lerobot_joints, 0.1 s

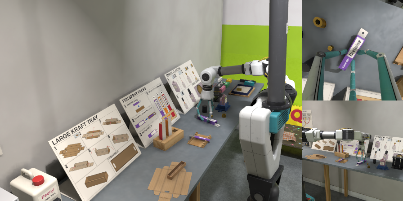R joints 108 72 -115 82 -84 77 105, 536 -478 821, 0 0 -100, 11 99 0, 34, tips 0 -26 200, 18 12 199, -18 12 199. Torso joints 284. Base. Camera -246 899 1621, 62 -68 -39, -76 -65 -5
{"j1.pos": 107.8, "j2.pos": 71.8, "j3.pos": -115.3, "j4.pos": 82.0, "j5.pos": -84.4, "j6.pos": 77.2, "j7.pos": 104.9, "grip.pos": 19, "thumb_x.pos": 0.0, "thumb_y.pos": -26.5, "thumb_z.pos": 199.8, "index_x.pos": 17.9, "index_y.pos": 11.8, "index_z.pos": 199.3, "middle_x.pos": -18.2, "middle_y.pos": 11.6, "middle_z.pos": 199.0, "t1.pos": 284.5, "forward.pos": 0.0, "left.pos": 0.0, "turn_left.pos": 0.0}

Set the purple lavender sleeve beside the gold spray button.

{"j1.pos": 108.2, "j2.pos": 72.0, "j3.pos": -115.1, "j4.pos": 82.2, "j5.pos": -84.5, "j6.pos": 77.8, "j7.pos": 105.0, "grip.pos": 21, "thumb_x.pos": 0.0, "thumb_y.pos": -28.5, "thumb_z.pos": 199.8, "index_x.pos": 19.9, "index_y.pos": 12.8, "index_z.pos": 199.3, "middle_x.pos": -20.3, "middle_y.pos": 12.6, "middle_z.pos": 199.0, "t1.pos": 284.5, "forward.pos": 0.0, "left.pos": -0.2, "turn_left.pos": 0.0}
